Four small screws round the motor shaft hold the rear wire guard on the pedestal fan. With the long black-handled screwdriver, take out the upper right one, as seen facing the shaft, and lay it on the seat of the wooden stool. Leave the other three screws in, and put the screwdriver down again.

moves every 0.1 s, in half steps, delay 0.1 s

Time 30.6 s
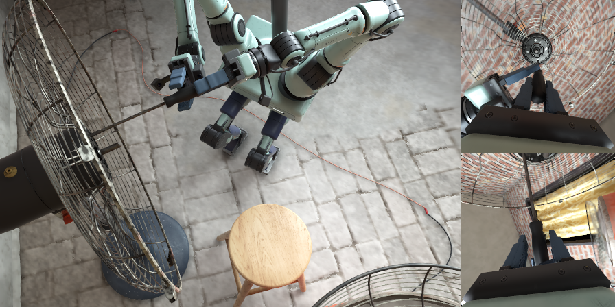C565 R475676364498451413528584453026e468687488 L482677370411502454519411459026e599685434

hold
hold
hold
R499500497528498516500 L497500496529498514500
R500502496557498530500 L497500496557498530500
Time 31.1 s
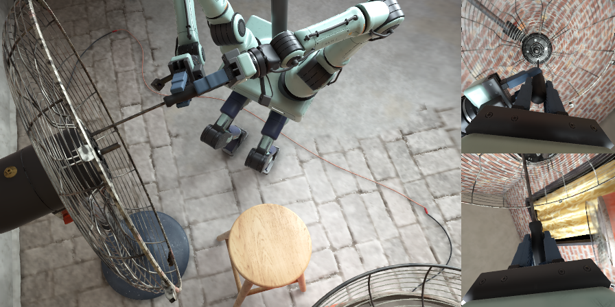C565 R475676364499454411526586455026e468686489 L482677370411502454520413456026e599685434

R499506497575498538500 L496500498575498538500
R497506501568498535500 L496502498568498535500
R497506501557500530500 L496504498560498531500
R496500503537500520500 L496502498541500522500
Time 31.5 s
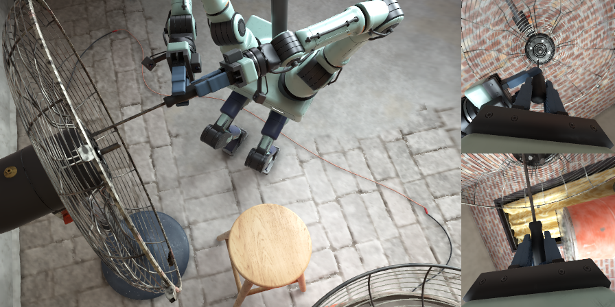C565 R475677364507492401507600493026e470686497 L482677370412503454536441428026e598685435

hold
hold
hold
hold
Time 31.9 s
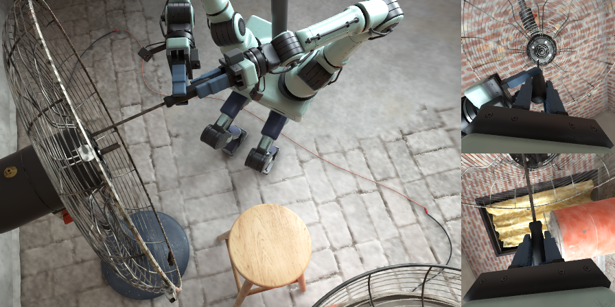C565 R475677364507501400502600501026e469686497 L482677370412503454539449423026e598685435

R496500503500500500519
hold
hold
hold
R497502496500502500500 L496500500523500513500
